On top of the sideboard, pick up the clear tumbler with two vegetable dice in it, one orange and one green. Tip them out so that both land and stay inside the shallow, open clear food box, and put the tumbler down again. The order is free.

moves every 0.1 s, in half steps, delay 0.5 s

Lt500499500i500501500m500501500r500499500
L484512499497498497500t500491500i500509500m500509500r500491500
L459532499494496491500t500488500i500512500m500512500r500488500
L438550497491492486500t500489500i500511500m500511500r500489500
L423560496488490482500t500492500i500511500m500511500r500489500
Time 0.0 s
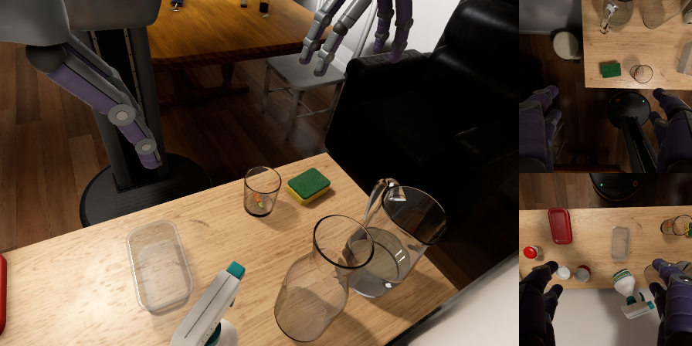C545 R452553302500600500588500548151t522413676i522587676m478587676r478413676e356503350 L543554384500600500412500452151t522588676i522412676m478412676r478588676e541505489

L420566497488490480500t500495500i500511500m500511500r500489500
L420568497486490481500t500495500i500511500m500511500r500489500e500498498
L419570495483490479500t500494500i500509500m500509500r500491500
L421570493481488478500t500493500i500504500m500504500r500496500
L423572492481488478500t500492500i500503500m500503500r500497500
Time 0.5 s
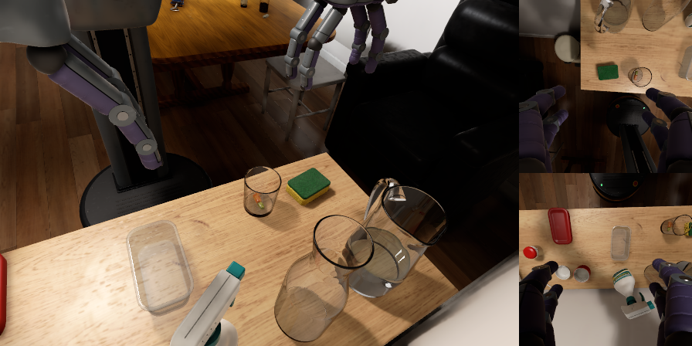C545 R453553302500600500588500548151t522413676i522587676m478587676r478413676e356503350 L532564383510599494415506447128t522573676i522427676m478427676r478573676e541507492

L427570493479488478500t500499500i500507500m500507500r500493500
L433570492476488476500t500489501i500525499m500525499r500475499e483476422
L441566490476488476500t500499500i500501500m500501500r500499500e475476405
L447562491476488476500t500498499i500493500m500493500r500507500e471490396
L455560491476488476500e466502389
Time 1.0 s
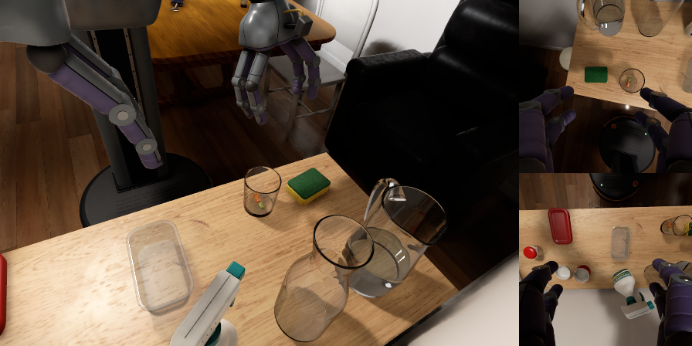C545 R452553302500600500588500548151t522413676i522587676m478587676r478413676e356503350 L511584381532593481424514437106t522563676i522438676m478438676r478562676e541505485

L463556490475488479500e460510390
L471552490475490479500
L479548490473492477500
L487544488473492477500
L495540487473492479500
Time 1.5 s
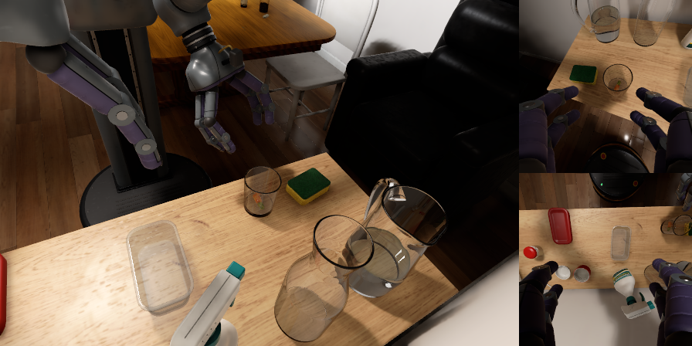C545 R452553302500600500588500548151t522413676i522587676m478587676r478413676e356503350 L496601378555577467435515425098t522559676i522442676m478442676r478558676e534502458

L501534487473492479500
L508528488475494481500
L510522490480496484500
L509514494487498488500
hold
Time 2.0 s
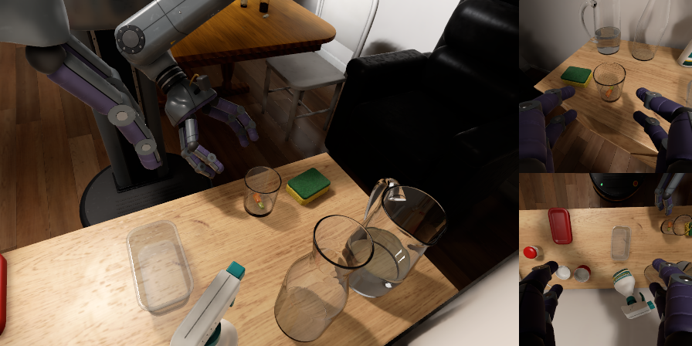C545 R452553302500600500588500548151t522413676i522587676m478587676r478413676e356503350 L492613375572554456444507417100t522559676i522440676m478440676r478560676e521511433

hold
L502500500t500498500
L516508490t500493500i500504500m500504500r500496500
L532516479t500494500
L543520470t500497500i500504500m500504500r500496500
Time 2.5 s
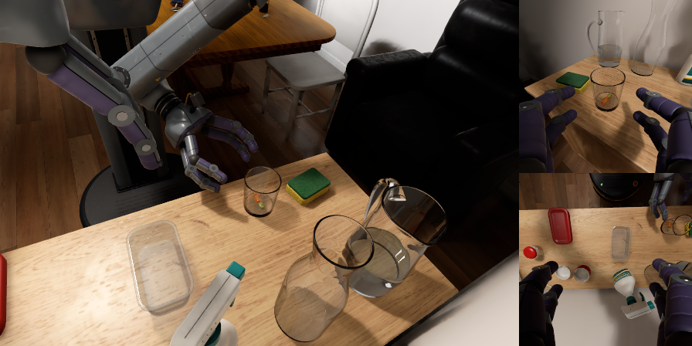C545 R452553302500600500588500548151t522413676i522587676m478587676r478413676e356503350 L494618372579537452448500415100t522559676i522440676m478440676r478560676e514518424

L547522469i500505500m500505500r500495500
L543520472i500505500m500505500
L536516476t500496500i500505500m500505500r500495500
L527512484t500495500i500505500m500505500r500495500
L518508490t500495500i500505500m500505500r500495500
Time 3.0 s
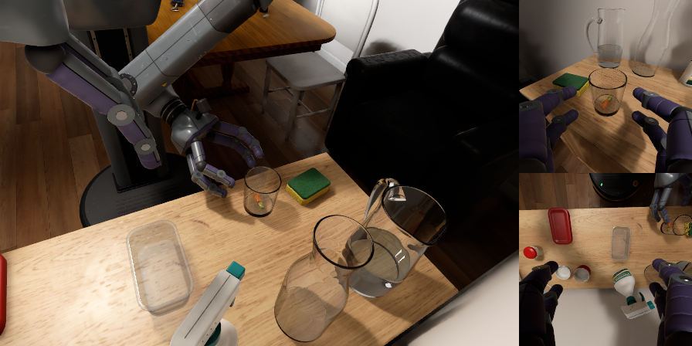C545 R452553302500600500588500548151t522413676i522587676m478587676r478413676e356503350 L500621368579537452448501415091t522553676i522444676m478444676r478556676e516519425

L509504496t500495500i500505500m500505500r500495500
Lt500495500i500505500m500505500r500495500
L500500500t500501500i500505500m500505500r500495500
L498500500t500502500i500505500m500505500r500495500
Lt500502500i500501500m500505500r500495500
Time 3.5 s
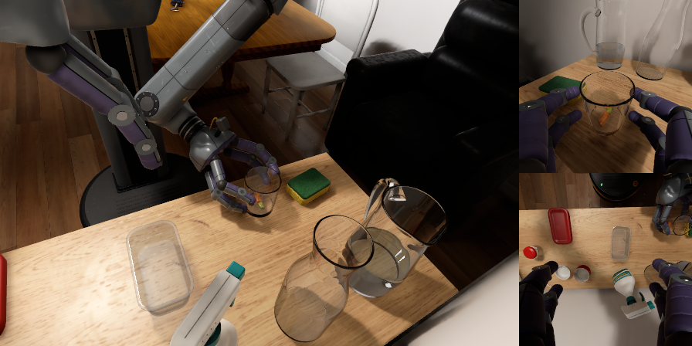C545 R452553302500600500588500548151t522413676i522587676m478587676r478413676e356503350 L509625362579537452448501415080t522549676i522451676m478451676r478549676e518520427

Lm500505500r500500499
Lt500496500i500506499m500505499r500494499
Lt500490499i500515497m500514497r500486497
Lt500484498i500522496m500521495r500477496
Li500523495m500522495r500476495
Lt500486498
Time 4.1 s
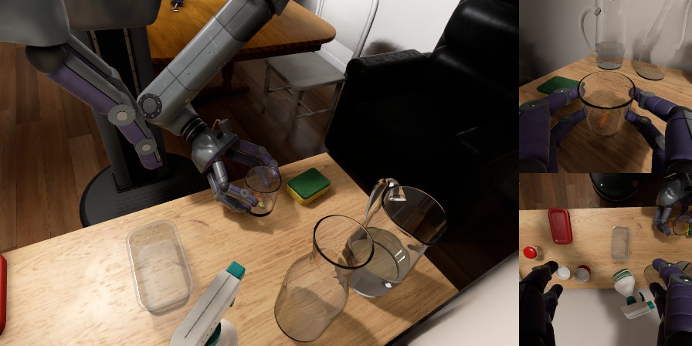C545 R452553302500600500588500548151t522413676i522587676m478587676r478413676e356503350 L509625362579538452448500415072t522547676i522456676m478458676r478545676e518520427

hold
L500496500
L498476498
L490452494498502500500
L474432483498508500500
L458426476498514502500
L447436471499518513500
L444452467498520521500
L443464465498520527500e515468532
L443472463496520529500
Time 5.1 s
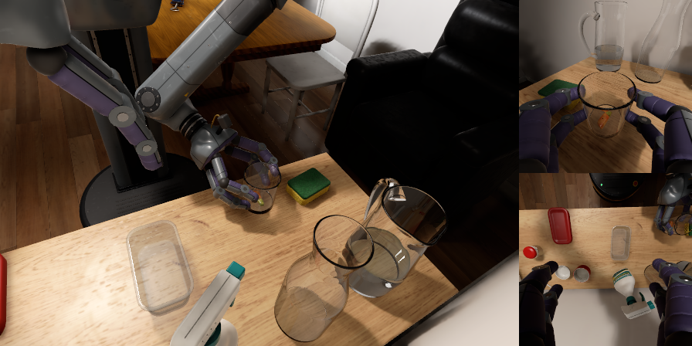C545 R453553302500600500588500548151t522413676i522587676m478587676r478413676e356503350 L507619361578538450447500415069t522545676i522458676m478459676r478543675e519514429

L441476462499520531500
L438480460501520531500
L438484458501518531500
L435488457501518531500e508502510
L433492457502520530500e506504507
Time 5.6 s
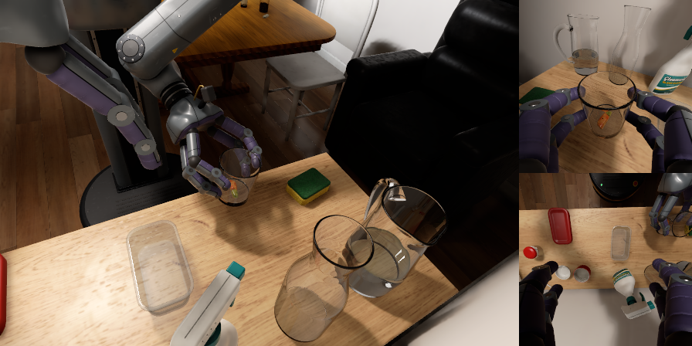C545 R453553302500600500588500548151t522413676i522587676m478587676r478413676e356503350 L492605352561549438434488426069t522545676i522458676m478459676r478543675e522504436

L433494457505520532500e505512503
L433498457507520531500e506514501
L435500457507520531500e503518495
L440502460507518531500e503522493
L442502461506516529500e500524490
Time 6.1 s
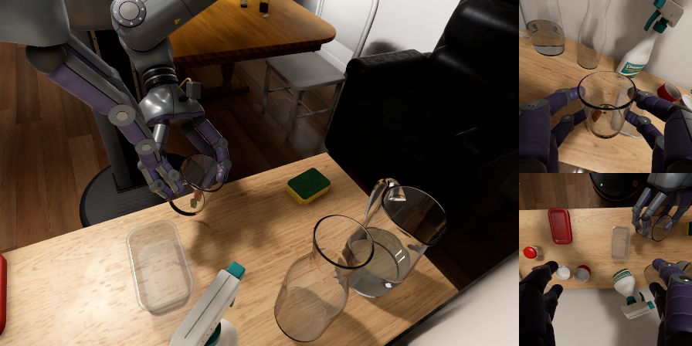C545 R453553302500600500588500548151t522413676i522587676m478587676r478413676e356503350 L474601340534563430428469438069t522545676i522458676m478459676r478543675e525504440

L449502464506512525500e497522486
L457502471505508521500e495520485
L474500483503504514500
L491502496
hold
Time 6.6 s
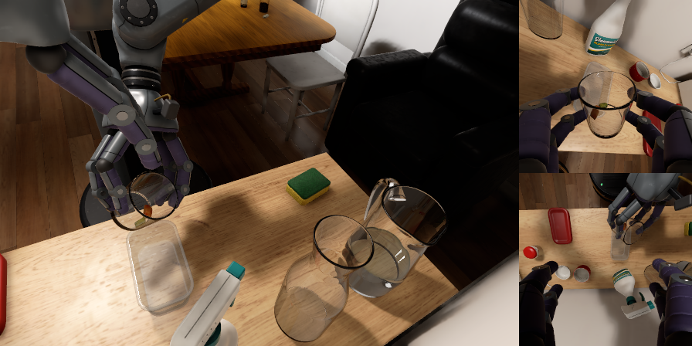C545 R453553302500600500588500548151t522413676i522587676m478587676r478413676e356503350 L455601329503572431429453447068t522545676i522458676m478459676r478543675e525509438

hold
hold
hold
L500502502505500511500
L504502501509500523500
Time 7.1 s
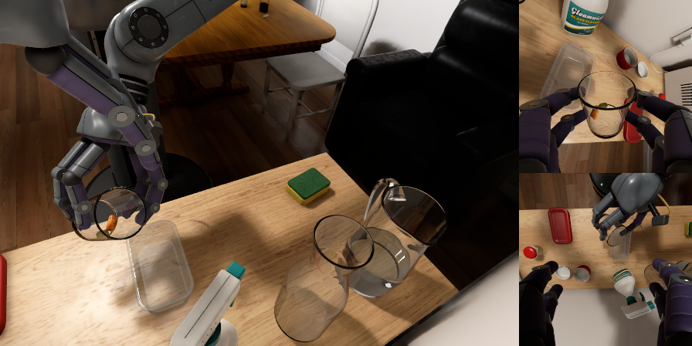C545 R452553302500600500588500548151t522413676i522587676m478587676r478413676e356503350 L447602324491574434433446449068t522545676i522458676m478459676r478543675e524512436

L510504498510500528500
L509504496512500534500
L509504496512500536500
L511504495510500537500
L511504495510500537500
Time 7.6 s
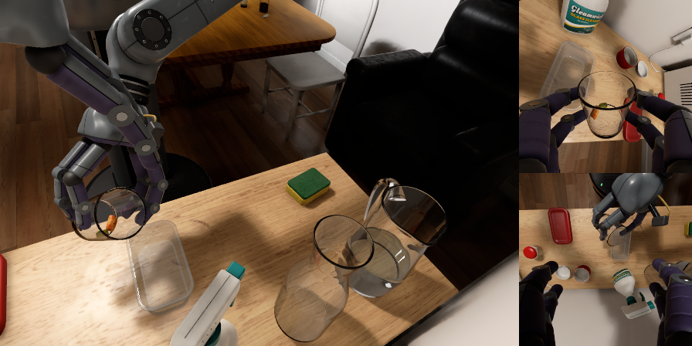C545 R452553302500600500588500548151t522413676i522587676m478587676r478413676e356503350 L447603324486575436436444448068t522545676i522458676m478459676r478543675e526514437

L515504495512500536500
L517504494512500536500
L516506497510500535500
L516504497510500535500
L513504495512500534500
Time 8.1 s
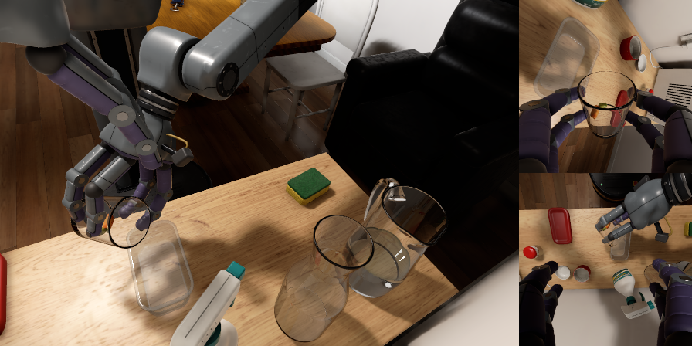C545 R452553302500600500588500548151t522413676i522587676m478587676r478413676e356503350 L449604323463574444456433440068t522545676i522457676m478459676r478543675e532530445

L515502495511500532500
L513502495509500531500
L514502497508500527500
L512504497507500525500
L511502495508500527500
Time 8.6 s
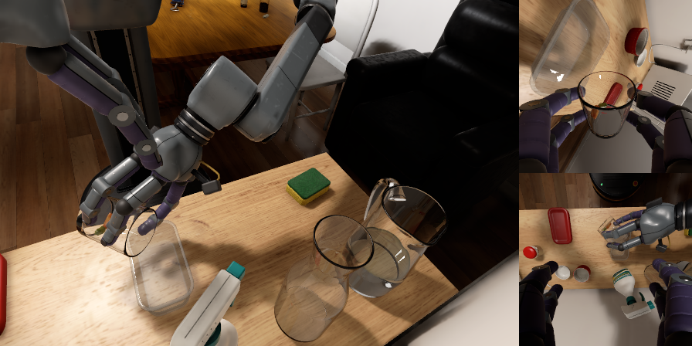C545 R453553302500600500588500548151t522413676i522587676m478587676r478413676e356503350 L452605322440564452479430432068t522545676i522457676m478459676r478543675e533548450

L511502495510500527500
L513502495509498525500
L513504495507498525500
L512504497507500523500
L512502497507500521500
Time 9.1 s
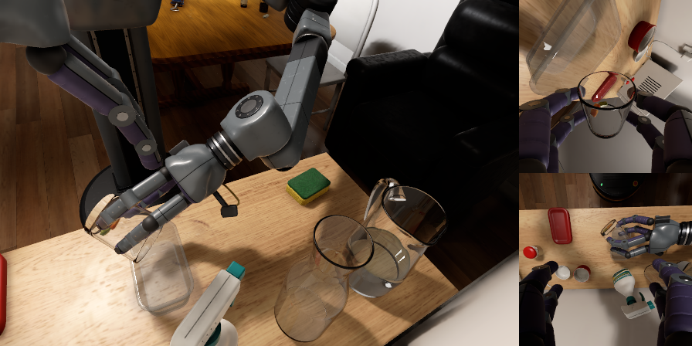C545 R453553302500600500588500548151t522413676i522587676m478587676r478413676e356503350 L456606321424550458497433426068t522545676i522457676m478459676r478543675e531559451

L508500498505500513500
hold
L498498500
hold
hold
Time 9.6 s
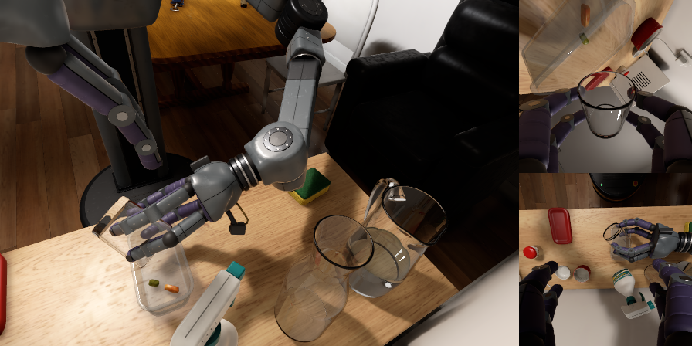C545 R453553302500600500588500548151t522413676i522587676m478587676r478413676e356503350 L459606319415535461512440421068t522545676i522457676m478459676r478543675e527567450

hold
L493496504495500485500
L483492506489500470500
L477488509485500460500
L476490511484500454500
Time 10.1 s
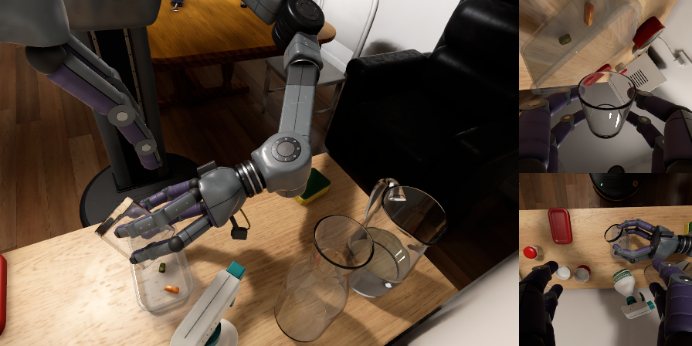C545 R452553302500600500588500548151t522413676i522587676m478587676r478413676e356503350 L459606319413532462514442420068t522545676i522457676m478459676r478543675e526567449

L475490509484500452500e524428499
L477492509484500452500
L483492514485498452500
L492490518486494454500
L503488524486490456500
